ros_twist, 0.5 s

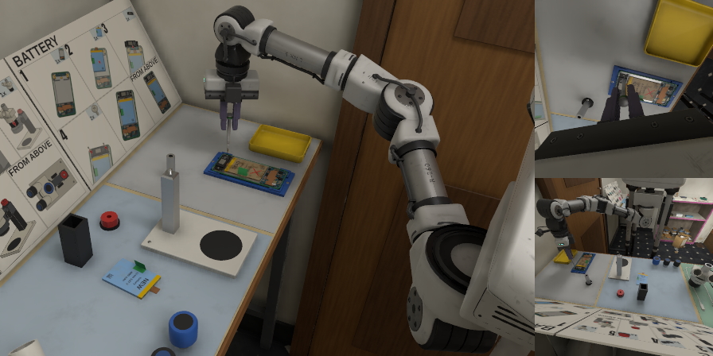R 794 -281 965, 0 -1 -100, -78 -63 1, 14. Base. Camera 281 561 1577, 34 -72 -61, -86 -50 10

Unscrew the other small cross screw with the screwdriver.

twist: {linear: {x: 0.000, y: 0.001, z: 0.000}, angular: {x: 0.00, y: 0.01, z: 2.12}}
gripper: {position: 0.000}
cmd_vel: {linear: {x: 0.000, y: 0.000}, angular: {z: 0.000}}
